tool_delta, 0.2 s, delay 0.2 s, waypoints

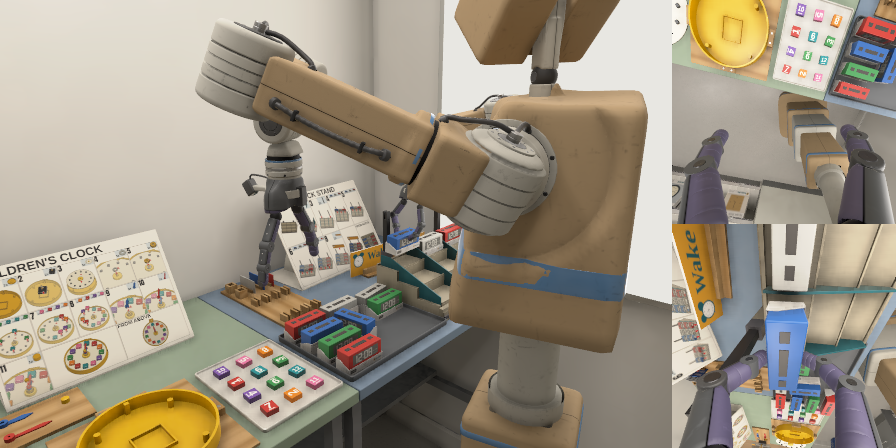R 185 446 1378, -26 96 -11, 69 10 -72, 34, tips 0 -25 145, 0 25 146. L -88 297 780, 0 100 0, 50 0 87, 126, tips 0 75 146, 0 -74 147. Base. Camera 636, -1 29 96, 100 3 0

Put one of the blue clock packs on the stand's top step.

R511503536499500501485t500511497i500483495 L500500500500500500500 B500500500
